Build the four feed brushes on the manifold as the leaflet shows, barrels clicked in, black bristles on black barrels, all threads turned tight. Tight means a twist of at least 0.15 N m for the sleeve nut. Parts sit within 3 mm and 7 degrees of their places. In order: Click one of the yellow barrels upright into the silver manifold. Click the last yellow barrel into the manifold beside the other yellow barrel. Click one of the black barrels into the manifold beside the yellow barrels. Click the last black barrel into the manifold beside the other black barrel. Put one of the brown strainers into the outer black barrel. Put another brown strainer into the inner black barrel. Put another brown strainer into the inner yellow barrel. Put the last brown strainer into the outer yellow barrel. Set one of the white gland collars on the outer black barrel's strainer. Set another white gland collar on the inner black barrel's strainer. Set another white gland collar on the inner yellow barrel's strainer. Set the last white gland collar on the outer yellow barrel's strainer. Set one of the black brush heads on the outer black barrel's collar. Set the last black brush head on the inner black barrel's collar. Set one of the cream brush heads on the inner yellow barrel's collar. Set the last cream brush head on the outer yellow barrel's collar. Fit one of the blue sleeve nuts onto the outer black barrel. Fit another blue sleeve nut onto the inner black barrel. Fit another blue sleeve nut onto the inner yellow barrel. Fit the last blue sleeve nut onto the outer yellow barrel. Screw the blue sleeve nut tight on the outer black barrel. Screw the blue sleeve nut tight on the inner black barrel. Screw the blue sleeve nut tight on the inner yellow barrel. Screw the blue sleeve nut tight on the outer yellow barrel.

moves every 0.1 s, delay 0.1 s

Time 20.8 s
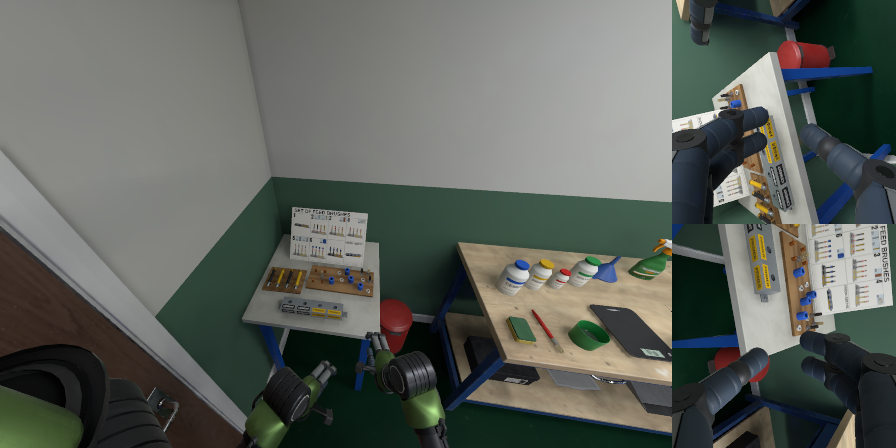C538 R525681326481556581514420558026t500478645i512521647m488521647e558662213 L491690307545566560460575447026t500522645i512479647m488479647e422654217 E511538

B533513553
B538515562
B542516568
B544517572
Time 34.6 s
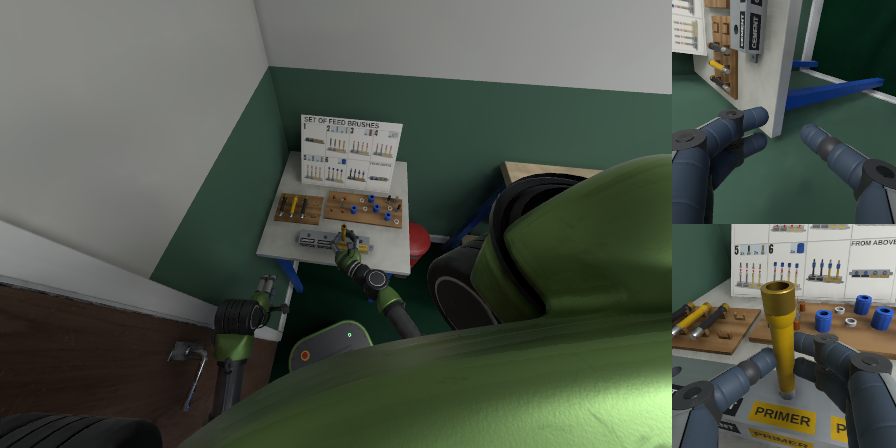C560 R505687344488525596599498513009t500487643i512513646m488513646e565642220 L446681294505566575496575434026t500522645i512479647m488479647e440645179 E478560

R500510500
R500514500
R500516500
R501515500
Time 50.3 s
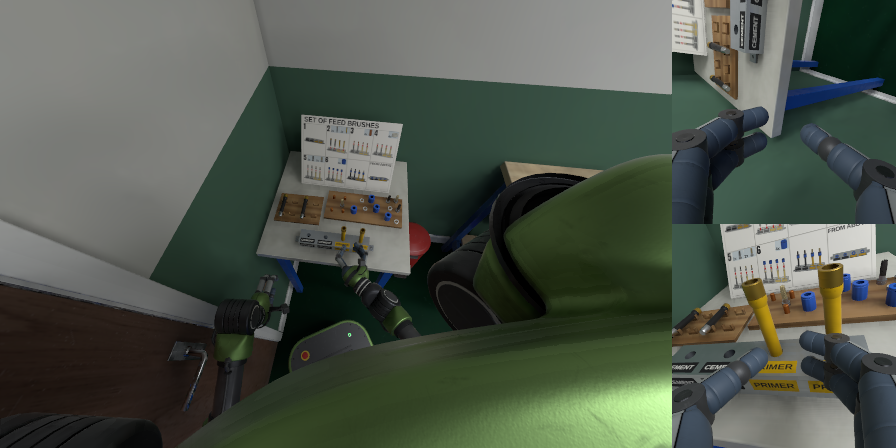C560 R508688330485527595598518510026t500478645i512521646m488521647e573636214 L446681294505566575496575434026t500522645i512479647m488479647e440645179 E478560

R464496506487489511500
R463497508486489510500
R463497512485489510500
R463498517485490509500
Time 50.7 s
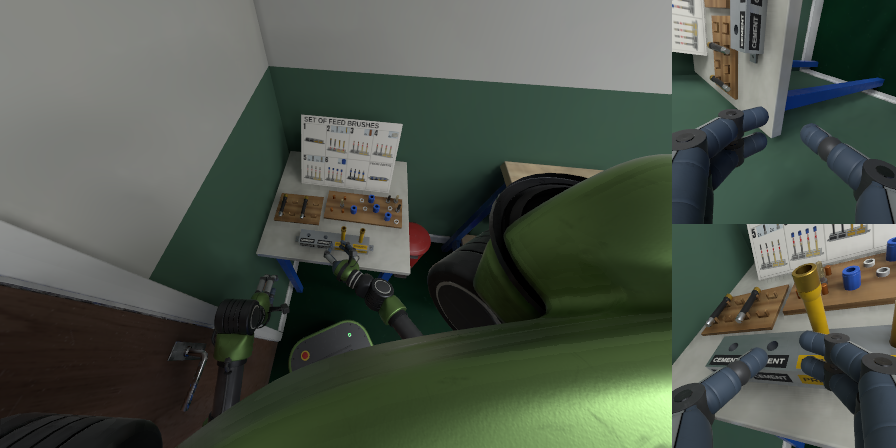C560 R496687333470538587593531519026t500478645i512521646m488521647e570640218 L446681294505566575496575434026t500522645i512479647m488479647e440645179 E478560

R464498522484490507500
R465498527483491505500
R467498531482492503500
R469499535481493501500
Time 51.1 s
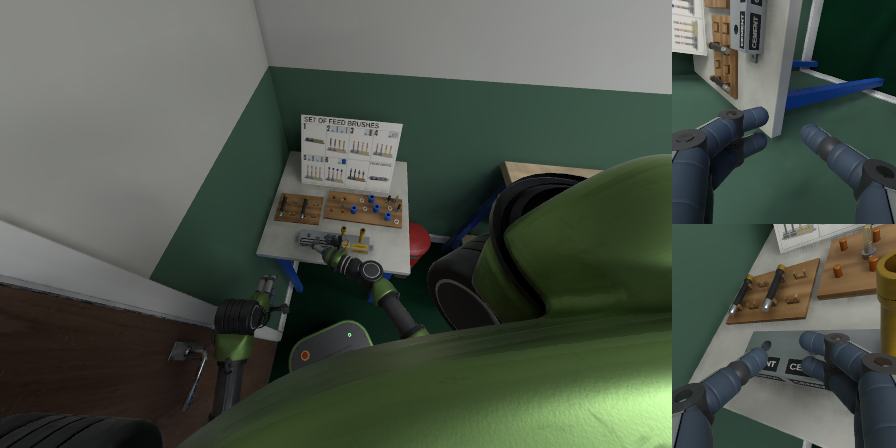C560 R484686341458550576589541522026t500478645i512521646m488521647e562646228 L446681294505566575496575434026t500522645i512479647m488479647e440645179 E478560

R471500539479494499500
R473502545477495496500
R476503550475496493500
R477506556472498488500
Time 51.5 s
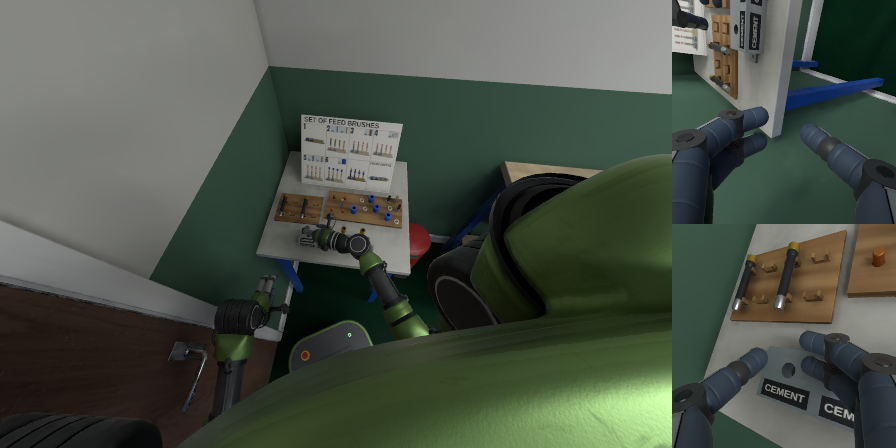C560 R474687354455568558589543517026t500478645i512521646m488521647e551653247 L446681294505566575496575434026t500522645i512479647m488479647e441645179 E478560

R478508560469501485500
R477510563467504480500
R478510563465507477500
R480508554468508476500
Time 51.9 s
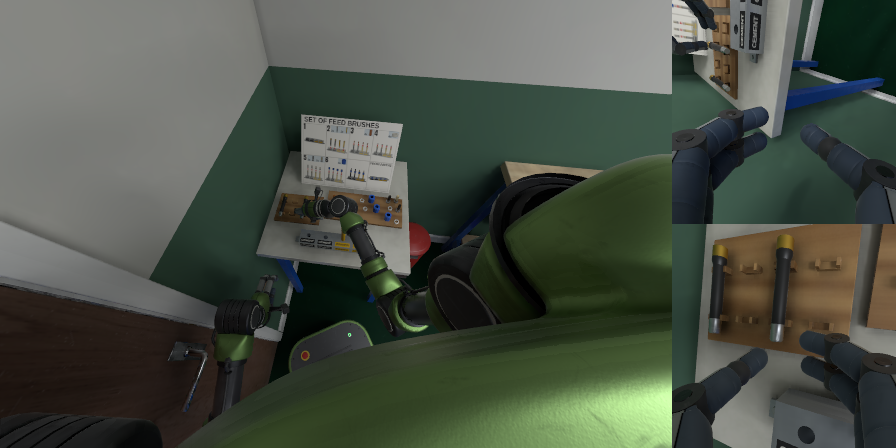C560 R467692374472591530596528502026t500478645i512521646m488521647e536652279 L446681294504566575496575434026t500522645i512479647m488479647e441645179 E478560

R484505543472508477500
R489503529478507481500
R493502518484506485500
R497501508490504491500
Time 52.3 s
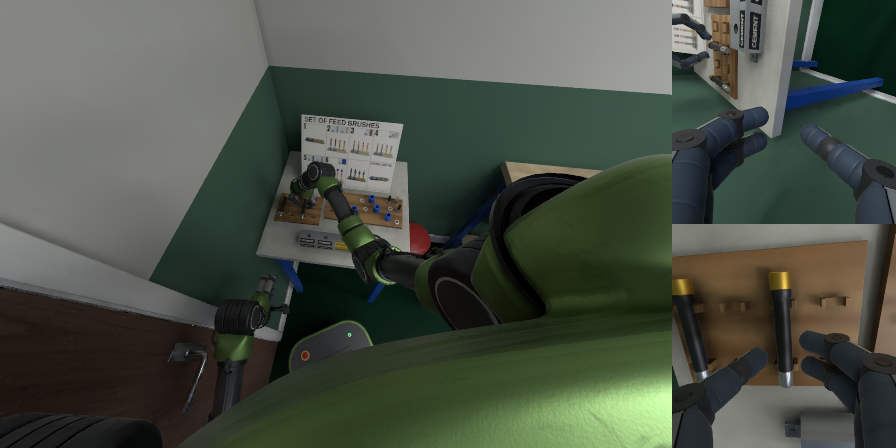C560 R463694385496600504599504489026t500478645i512521646m488521647e523641304 L446681293505566575496575434026t500522645i512479647m488479647e441645178 E478560

hold
R500499500
R500499500
hold
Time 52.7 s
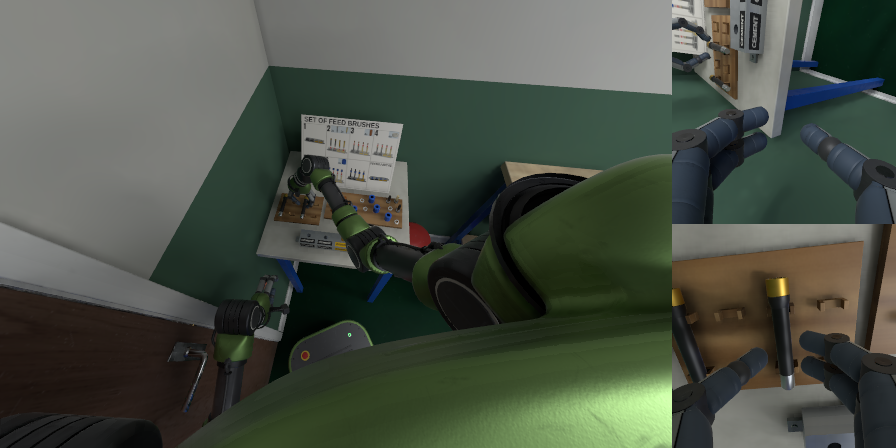C560 R463694386500600499599500488026t500478645i512521646m488521647e520638307 L446681293505566575496575434026t500522645i512479647m488479647e441645178 E478560

hold
R500508500
R501516500
R501521499
R501519499
